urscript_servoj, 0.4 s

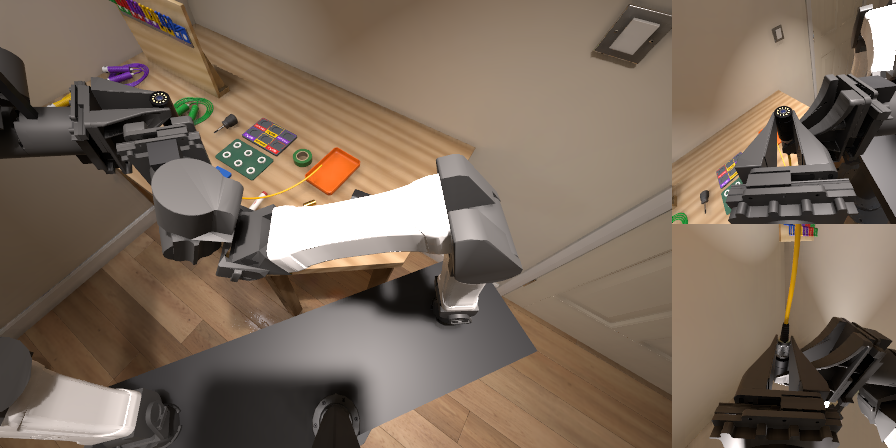R joints 69 15 96 -46 157 -17, 383 82 402, 99 -1 17, -1 99 12, 17. L joints 8 10 68 75 17 107, 377 79 458, -1 -97 -26, -98 5 -17, 22. Camera 16 -23 689, 46 -17 -87, -35 -94 0
servoj([1.1979, 0.2625, 1.6691, -0.8029, 2.7402, -0.2910]) # right
rq_move(198) # right
servoj([0.1385, 0.1820, 1.1907, 1.3153, 0.2923, 1.8668]) # left
rq_move(180) # left

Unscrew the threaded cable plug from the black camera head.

servoj([1.1985, 0.2682, 1.6667, -0.8176, 2.7452, -0.3009]) # right
rq_move(210) # right
servoj([0.1386, 0.1820, 1.1907, 1.3148, 0.2932, 1.8656]) # left
rq_move(214) # left
